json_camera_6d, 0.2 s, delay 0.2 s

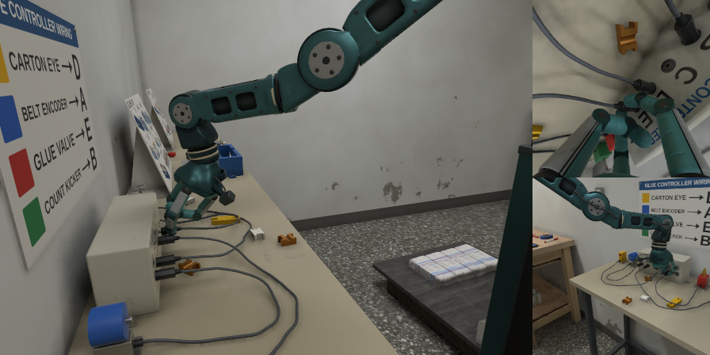R -184 104 683, -45 88 13, -85 -38 -36, 22, tips 0 29 105, 11 7 149, -14 8 150. Base. Camera 348, -3 -95 -30
{"arm": {"position": [-0.184, 0.104, 0.683], "rotation": [0.267, 0.275, -0.924, -0.852, -0.381, -0.360], "gripper": 0.022, "thumb": [0.000, 0.029, 0.105], "index": [0.011, 0.007, 0.149], "middle": [-0.014, 0.008, 0.150]}, "base": [0.000, 0.000, 0.000]}

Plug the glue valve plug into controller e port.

{"arm": {"position": [-0.198, 0.106, 0.679], "rotation": [0.270, 0.278, -0.922, -0.846, -0.389, -0.365], "gripper": 0.007, "thumb": [0.000, 0.029, 0.107], "index": [-0.004, -0.003, 0.140], "middle": [0.004, -0.002, 0.141]}, "base": [0.000, 0.000, 0.000]}
